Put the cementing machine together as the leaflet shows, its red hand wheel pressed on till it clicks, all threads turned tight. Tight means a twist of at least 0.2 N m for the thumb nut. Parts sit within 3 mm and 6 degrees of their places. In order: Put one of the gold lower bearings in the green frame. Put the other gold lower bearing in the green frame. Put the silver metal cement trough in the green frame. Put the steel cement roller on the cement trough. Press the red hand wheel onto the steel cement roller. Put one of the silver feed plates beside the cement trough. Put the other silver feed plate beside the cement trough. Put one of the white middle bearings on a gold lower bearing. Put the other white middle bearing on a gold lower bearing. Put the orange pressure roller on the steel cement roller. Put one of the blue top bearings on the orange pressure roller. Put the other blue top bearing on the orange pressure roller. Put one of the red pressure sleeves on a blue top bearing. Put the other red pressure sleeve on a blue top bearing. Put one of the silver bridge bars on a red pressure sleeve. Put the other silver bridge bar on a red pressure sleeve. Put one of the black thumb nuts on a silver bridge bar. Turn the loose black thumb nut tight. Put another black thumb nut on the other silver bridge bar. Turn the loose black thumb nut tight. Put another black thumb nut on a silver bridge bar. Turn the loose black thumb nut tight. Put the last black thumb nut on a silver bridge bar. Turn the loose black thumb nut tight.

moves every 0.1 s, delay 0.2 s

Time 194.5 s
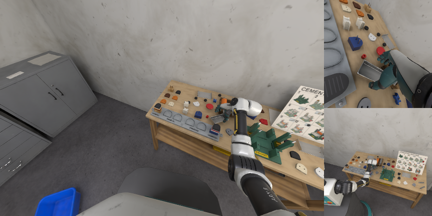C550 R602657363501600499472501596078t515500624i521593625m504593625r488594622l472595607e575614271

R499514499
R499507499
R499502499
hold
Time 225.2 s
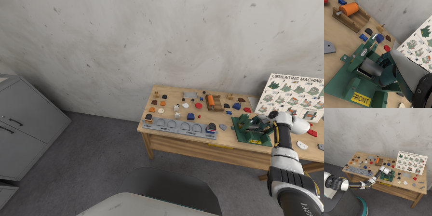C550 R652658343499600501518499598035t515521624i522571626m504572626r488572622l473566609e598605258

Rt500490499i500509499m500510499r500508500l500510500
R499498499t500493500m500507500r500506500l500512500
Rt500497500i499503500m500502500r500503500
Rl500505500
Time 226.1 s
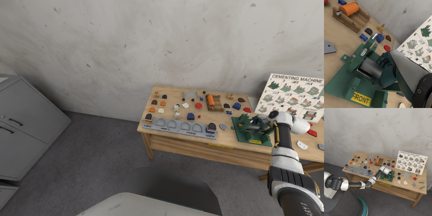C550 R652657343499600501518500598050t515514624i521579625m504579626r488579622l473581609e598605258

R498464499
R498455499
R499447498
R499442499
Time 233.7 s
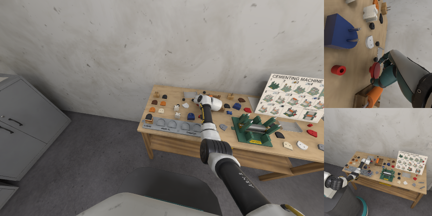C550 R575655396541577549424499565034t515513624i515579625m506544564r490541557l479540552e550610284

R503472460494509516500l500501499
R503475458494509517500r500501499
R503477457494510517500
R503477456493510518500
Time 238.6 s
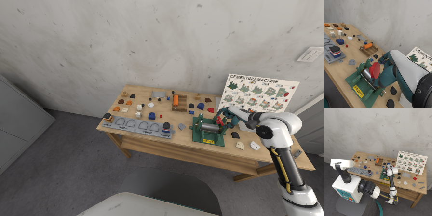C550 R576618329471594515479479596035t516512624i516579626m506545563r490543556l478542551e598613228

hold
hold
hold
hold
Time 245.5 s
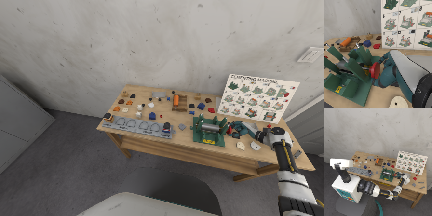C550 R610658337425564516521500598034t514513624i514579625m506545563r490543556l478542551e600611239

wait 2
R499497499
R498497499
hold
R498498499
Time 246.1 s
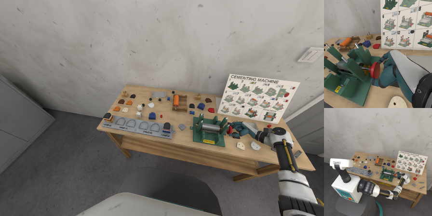C550 R610658337425564516521500598034t515513624i515579625m506545563r490543556l478542551e600611239

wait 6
R498498500
hold
hold
hold
hold
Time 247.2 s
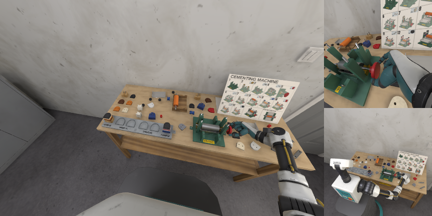C550 R609658337425564516521500598034t514513624i514579625m506545563r490543556l478542551e599611239

hold
hold
hold
R497498499
hold
hold
R498498500
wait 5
Rt501511499i501489499
Rt500501500i500499500
Rt500498500i500502500
Rt500496500i500504500
Rt501492500i501508500m500499503r500499502l500499501
Ri501508500m500499507r500500504l501497503
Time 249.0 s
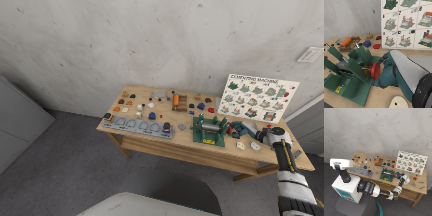C550 R609658337425564516521500598038t514511624i514581625m506545563r490543556l478542551e599612239

Rt501496500i501505500m500498508r500499504l500499504
Rt501500500i500501500m500499507r500497504l500499503
R503495499m500500505r500497504l501499506
R508490497r500499505
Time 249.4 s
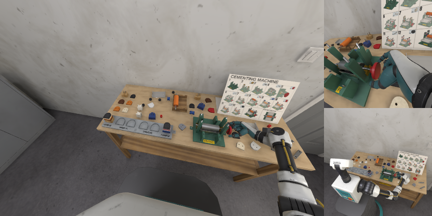C550 R609658337425564516521500598047t515504624i515589625m506543570r490542560l478540554e599612238

R514483496
R519478495r500500502
R519468495r500500501
R515458494
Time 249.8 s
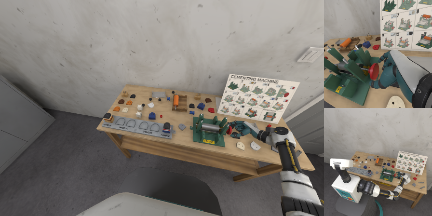C550 R613654336425564516521500598046t515505624i515589625m506543574r490540565l479539559e603608238

R512458492500498497500
R515469488501495492500
R519484484501492487500
R524493481502490485500
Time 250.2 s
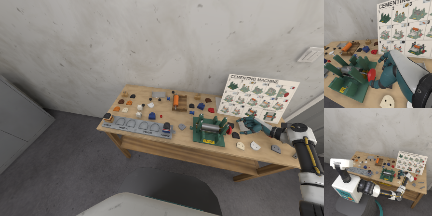C550 R619641334427566515520500598046t515505624i515589625m506543574r490540566l479539559e609601234

R526497479502489484500
R527498478502489484500
R526499478501490484500
R526499478501490484500
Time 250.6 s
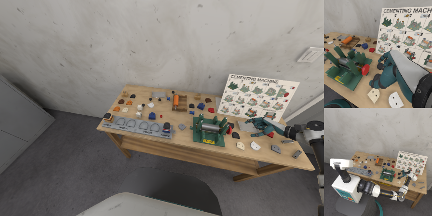C550 R629639326440579508506494600046t515505624i515589625m506543574r490540566l479539559e613596232

R526499478501490484500
R526499478501490484500
R520499482501492487500
R510498490501495492500
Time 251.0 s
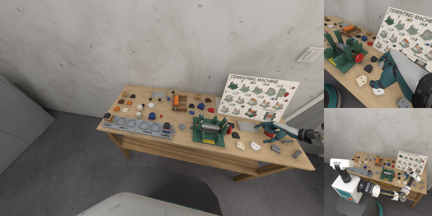C550 R640640318457590503492493599046t515505624i515589625m506543574r490540566l479539559e616591230

hold
R499498500
hold
hold
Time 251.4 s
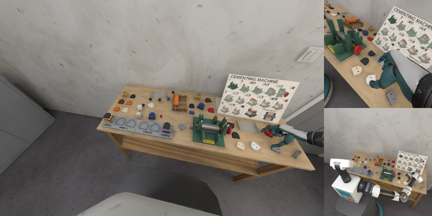C550 R645640315466594501485493599046t515505624i515589625m506543574r490540566l479539559e617590229

R498498499
Rt500495500i501507498m500501505r500500501
Rt500481498i502521494m499512524r499500512l500499504
Rt500468490i504530489m498546540r497523541l499506529
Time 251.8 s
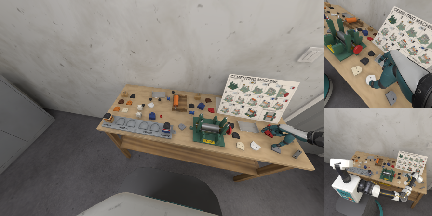C550 R645640315466594501485493599046t515505624i515589625m506543574r490540566l479539559e617590229

Rt499467485i505533484m498577531r495564546l494540545
Rt499476484m499575510r497583527l489578527
Rt500488490r500564502l488579497
Ri501504497r502530492l494550479
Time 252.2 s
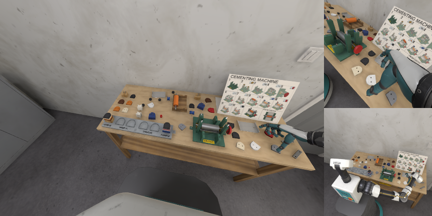C550 R645640314466594501485493599096t515472614i519623612m504600617r486577614l477557600e617590229

Rt501498498r501515493l501517485
Rl502505494 B500500501
Rt500500499 B501500507
B503501519
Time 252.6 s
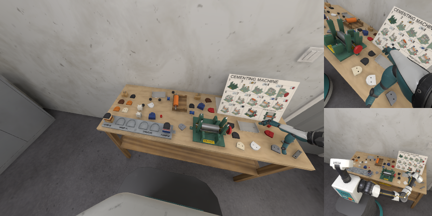C550 R645640315466594501485493599096t515464607i521630607m504630609r487627607l469624585e617590229

Rl500501499 B505501534
B507501547
B508502558
B509503566
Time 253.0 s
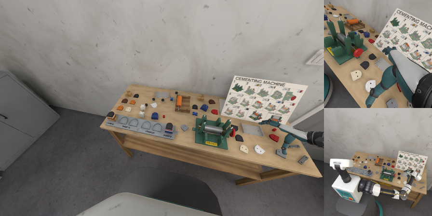C550 R645640315466594501485493599096t515464606i521630607m504630609r487631605l469625583e617590232

B510503573
B511503576
B511503577
B511502574
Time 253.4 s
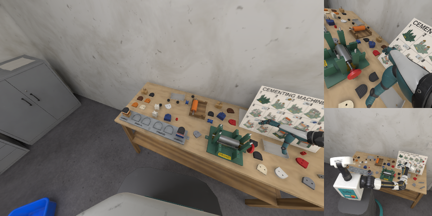C550 R645640315466594501485493599096t515464606i521630607m504630609r487631605l469625583e617590233

R499498499500500500500 B510502569
B509502560
B507502551
B505501539
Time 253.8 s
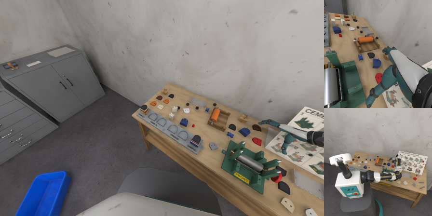C550 R645640314465594501485494599096t515464606i521630607m504630609r487631605l469625583e616590232

B504501525
B502500511
B501500509
B502499518
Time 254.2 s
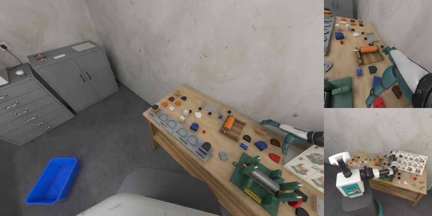C550 R645640314465594501485494599096t515464606i521630607m504630609r487631605l469625583e617590229

B504498532
B506497546
B508497557
B510497566
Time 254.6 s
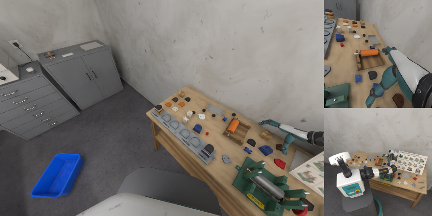C550 R645640315465594501485493599096t515464606i521630607m504630609r487631605l469625583e617590233

B510497571
B510496576
B510496576
B511497575
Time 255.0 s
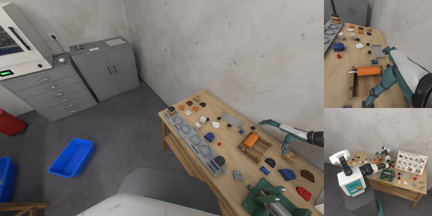C550 R645640314465594501485493599096t515464606i521630607m504630609r487631605l469625583e617590233

B510497571
B509497563
B507497553
B506498541
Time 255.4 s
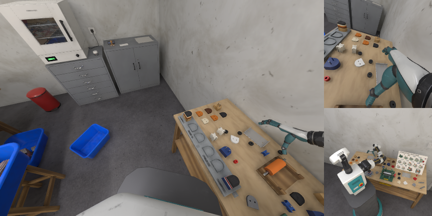C550 R645640314465594501485494599096t515464606i521630607m504630609r487631605l469625583e617590232

B504499529
B502499514
hold
hold
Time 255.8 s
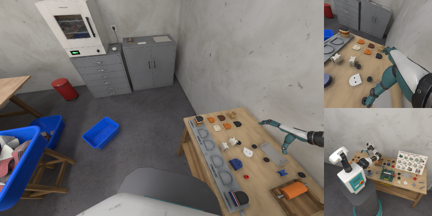C550 R645640314465594501485494599096t515464606i521630607m504630609r487631605l469625583e617590229

hold
hold
hold
R509507492501496494500t500504505i500495504m500495504r500494505l502496505
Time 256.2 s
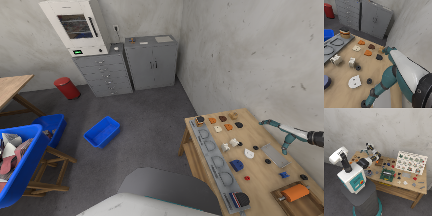C550 R645640315465594501485493599096t515464606i521630607m504630609r487631605l469625583e617590229

R519515483501492487500
R526521477501490483500i500495504m500495504l501496505
R525521477501490483500t500502502i501500500m500501500
R523520479501490485500t500505503i500497502m500498501
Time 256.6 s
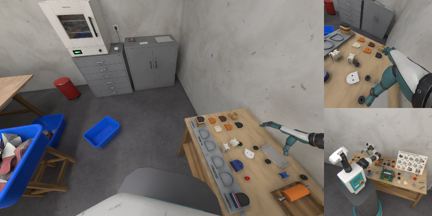C550 R650644311475597500478494597096t515467610i521625611m504626612r487626609l470622587e617590228

R520517481501491487500t500501500i500499501m500499501
R516513485501493489500t500504502i500497502m500497501
R511509489501495491500t500511506i500494503m500496502
R506504494t499500500i500499500m500500501
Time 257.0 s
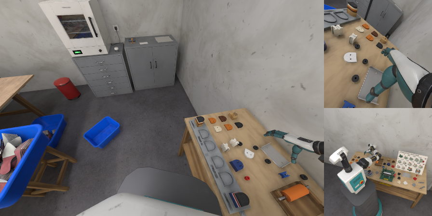C550 R660652303494600500465498594096t515470612i521623612m504624613r487625610l470621589e617590228

Rt500496498i500502499m500502500
R499498499
Rm500501499
hold
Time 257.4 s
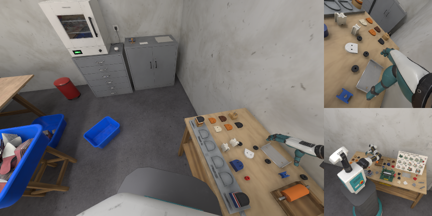C550 R663654301500600500462500593096t515471613i521622613m504624614r487625610l470621589e616590227

hold
R499513498500501499500
R499526497500502499500
R498532497
R499525499
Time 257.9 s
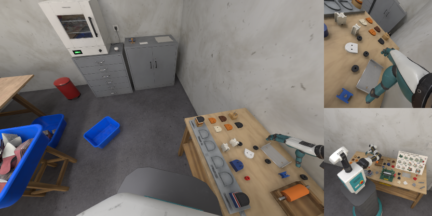C550 R663657301500600500463500593096t515469612i521623612m504624613r487625610l470621589e615593229

R498519499
R498514499
R498507499
hold
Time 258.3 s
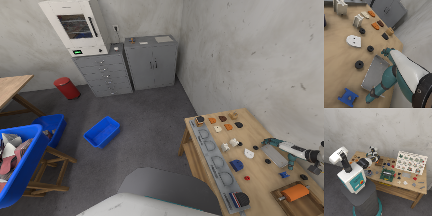C550 R663668300500600500464500593096t515469612i521623612m504624613r487625610l470621589e612596234

hold
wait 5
R497497500
hold
hold
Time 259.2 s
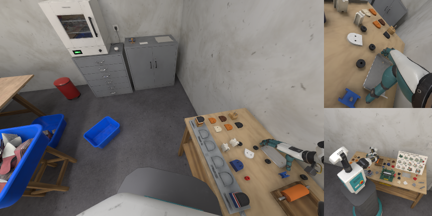C550 R663669300501600500464500593096t515469612i521623612m504624613r487625610l470621589e612597235

hold
Rt500505503i500495504m500494505r500493505l501494505
Rt500511507i500489508m500488508r500487509l501489510
Rt500512507i500489508m500488508r500487508l501489509
Ri500488508m500487508r500488507l501490508
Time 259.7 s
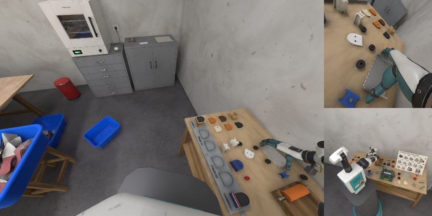C550 R663669300501600500464500593096t515471613i521621614m504622616r487622612l471617592e612597234

Rt500499500i500497502m500500499r500499500l500497502
Rt500503501i500495501m500500499r500499500
R499500498499500500500t499511504i500492501m500500497r500499500
Rt500515505m500497500
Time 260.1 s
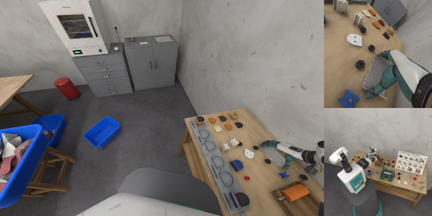C550 R663669301500600501464500593096t515474616i521615620m504613622r487612619l472607601e612597234

Rt500514504i500488504m500491503r500497501l500501500
Rt499516505i499487506m500490504r501496502l500498501
Ri499486506r501495502
hold
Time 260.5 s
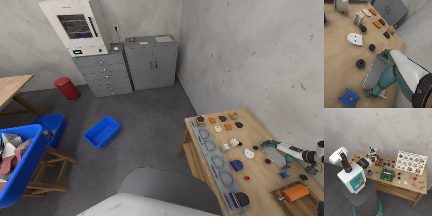C550 R663669300501600499464501593096t516479618i521615619m504614621r487614618l472606601e612597235

Rr500495502
hold
R498494499
R498485499
R497472500t497515504i500487505r501494502
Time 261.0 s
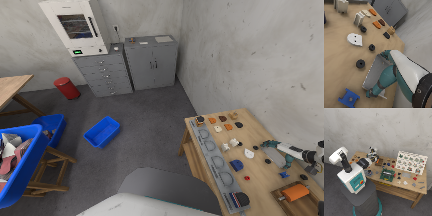C550 R663669300500600500464500593096t516479618i521614620m504613622r487613619l472603603e612597235

R493460501
R482456505
R468458511500498500500
R456464515500497500500
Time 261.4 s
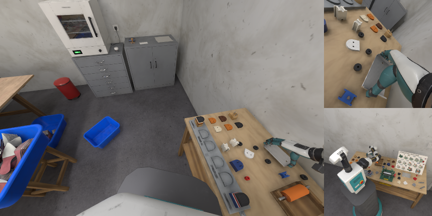C550 R661656301501600500464501593096t516479618i521615620m504613622r487613619l472603603e616591225

R450468517500496501500t495515504m501491502
R448470518500496501500
R449470518
R450470518500497500500
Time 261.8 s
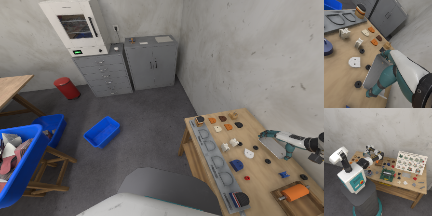C550 R644644307501600499459501591096t515479618i521615620m504613622r487613619l472603603e620581216

R450470518500497500500
R449470518501496501500
R449470518501496501500
R450470518500496501500
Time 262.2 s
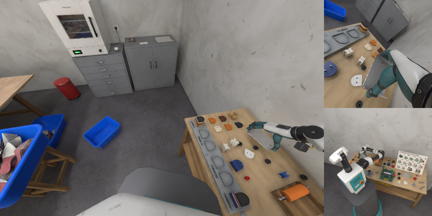C550 R625633314501600499456501590096t515479618i521614620m504613622r487613619l472603603e621579216

R451470518500497500500
R460476515500498500500
R477486508
Rt498514504i500488504r500493502
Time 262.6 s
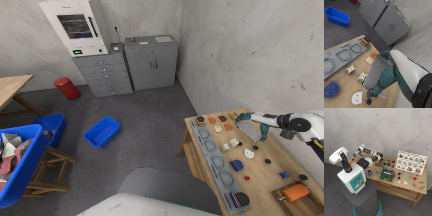C550 R607623321500600500452500588096t515479618i521614620m504613622r487613619l472603602e616592223

hold
hold
hold
hold
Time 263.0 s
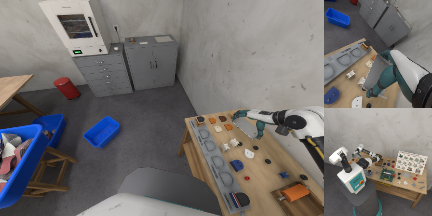C550 R605622321500600500452500588096t515478618i521614620m504613622r487612619l472603603e615593225

R498500501
R499500501
hold
hold
hold
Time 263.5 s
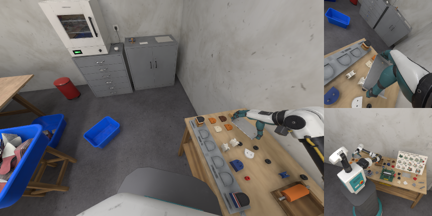C550 R605622322500600500452500588096t515478618i521614620m504613622r487612619l472603603e615594225

hold
B494499497
B483497492
B471494486
B460492481
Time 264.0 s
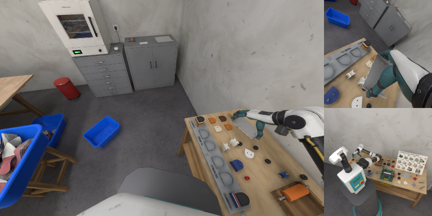C550 R605623321500600499452501588096t515478618i521614620m504613622r487612619l472603603e615594221

B451491476
B444490473
B442490471
B440490470
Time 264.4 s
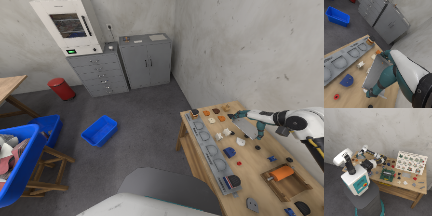C550 R605622321500600499452500588096t515478618i521614620m504613622r487612619l472603603e615592219

Rt497514503i500489504r501492502 B441490471
B447491474
B454492477
B462493481
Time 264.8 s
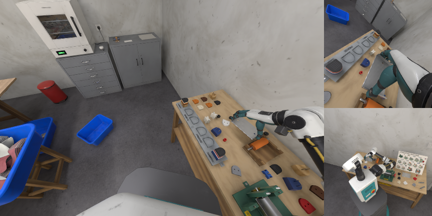C550 R605622322500600500452500588096t515479618i521614620m504613622r487612619l472603603e614594222

B473495487
Rt496512503m500490502 B486497493
B494498496
B493497496
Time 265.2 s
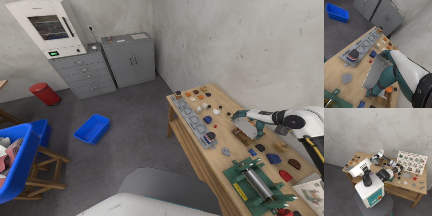C549 R605622323500600500452500588096t516479618i521615620m504613622r487613619l472603603e614595227

B485494493
B476490488
B468487483
R500496493 B462484480
